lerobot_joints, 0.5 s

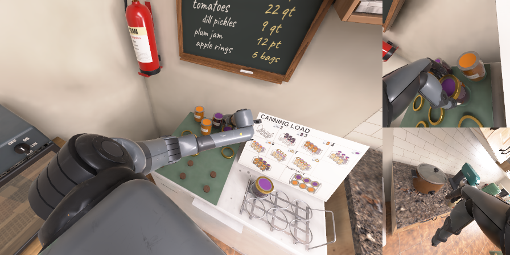R joints 75 134 -76 115 -90 57 -140, 428 -500 443, 2 -1 -100, 82 -57 2, 96, tips 17 -13 122, 29 106 123, 6 107 125, -18 107 121. L joints 34 21 -36 69 -1 -83 87, 662 238 113, -1 1 -100, -62 -78 0, 65, tips 16 -6 124, 27 -87 125, 6 -88 124, -14 -43 57. Torso joints 838. Base. Camera 108 50 740, 51 43 -75, 65 -76 0
{"right_j1.pos": 75.1, "right_j2.pos": 134.3, "right_j3.pos": -76.1, "right_j4.pos": 114.9, "right_j5.pos": -90.2, "right_j6.pos": 57.0, "right_j7.pos": -139.6, "right_grip.pos": 100, "right_thumb_x.pos": 16.8, "right_thumb_y.pos": -12.7, "right_thumb_z.pos": 121.9, "right_index_x.pos": 29.1, "right_index_y.pos": 106.0, "right_index_z.pos": 123.5, "right_middle_x.pos": 5.6, "right_middle_y.pos": 107.0, "right_middle_z.pos": 124.6, "right_ring_x.pos": -18.0, "right_ring_y.pos": 106.8, "right_ring_z.pos": 121.1, "left_j1.pos": 33.7, "left_j2.pos": 20.9, "left_j3.pos": -36.4, "left_j4.pos": 69.0, "left_j5.pos": -0.8, "left_j6.pos": -83.4, "left_j7.pos": 87.0, "left_grip.pos": 67, "left_thumb_x.pos": 16.2, "left_thumb_y.pos": -6.1, "left_thumb_z.pos": 123.7, "left_index_x.pos": 27.2, "left_index_y.pos": -86.8, "left_index_z.pos": 124.7, "left_middle_x.pos": 5.6, "left_middle_y.pos": -87.5, "left_middle_z.pos": 124.1, "left_ring_x.pos": -13.5, "left_ring_y.pos": -42.7, "left_ring_z.pos": 57.2, "t1.pos": 837.9, "forward.pos": 0.0, "left.pos": 0.0, "turn_left.pos": 0.0}

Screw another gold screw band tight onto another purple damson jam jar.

{"right_j1.pos": 75.0, "right_j2.pos": 133.6, "right_j3.pos": -76.0, "right_j4.pos": 114.5, "right_j5.pos": -90.5, "right_j6.pos": 57.2, "right_j7.pos": -139.3, "right_grip.pos": 100, "right_thumb_x.pos": 16.8, "right_thumb_y.pos": -12.7, "right_thumb_z.pos": 121.9, "right_index_x.pos": 29.1, "right_index_y.pos": 105.9, "right_index_z.pos": 123.5, "right_middle_x.pos": 5.6, "right_middle_y.pos": 107.0, "right_middle_z.pos": 124.6, "right_ring_x.pos": -18.0, "right_ring_y.pos": 106.8, "right_ring_z.pos": 121.1, "left_j1.pos": 28.5, "left_j2.pos": 32.5, "left_j3.pos": -39.4, "left_j4.pos": 79.2, "left_j5.pos": 11.8, "left_j6.pos": -62.2, "left_j7.pos": 58.6, "left_grip.pos": 52, "left_thumb_x.pos": 19.5, "left_thumb_y.pos": -40.8, "left_thumb_z.pos": 117.7, "left_index_x.pos": 26.3, "left_index_y.pos": -71.5, "left_index_z.pos": 123.9, "left_middle_x.pos": 5.6, "left_middle_y.pos": -69.7, "left_middle_z.pos": 121.3, "left_ring_x.pos": -13.5, "left_ring_y.pos": -42.7, "left_ring_z.pos": 56.2, "t1.pos": 837.8, "forward.pos": 0.0, "left.pos": 0.0, "turn_left.pos": 0.0}
